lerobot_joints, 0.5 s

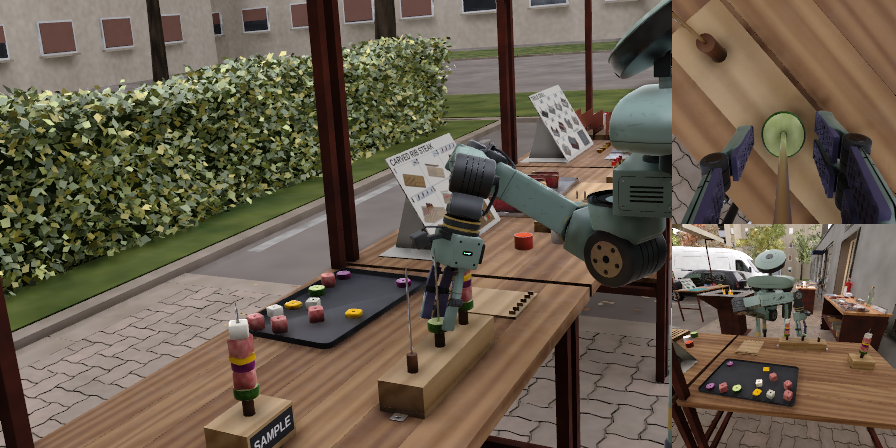R joints 24 109 -63 132 -73 89 65, 473 282 931, 19 22 -96, 75 -66 0, 52. Torso joints 560. Base. Camera -79 1475 1437, 52 -82 -24, -86 -51 -9
{"j1.pos": 24.2, "j2.pos": 109.1, "j3.pos": -62.9, "j4.pos": 132.1, "j5.pos": -73.1, "j6.pos": 88.6, "j7.pos": 64.7, "grip.pos": 43, "t1.pos": 560.3, "forward.pos": 0.0, "left.pos": 0.0, "turn_left.pos": 0.0}

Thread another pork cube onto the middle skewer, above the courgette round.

{"j1.pos": 23.8, "j2.pos": 112.8, "j3.pos": -56.0, "j4.pos": 125.3, "j5.pos": -66.4, "j6.pos": 93.6, "j7.pos": 61.7, "grip.pos": 43, "t1.pos": 560.5, "forward.pos": -0.1, "left.pos": 0.1, "turn_left.pos": 0.0}
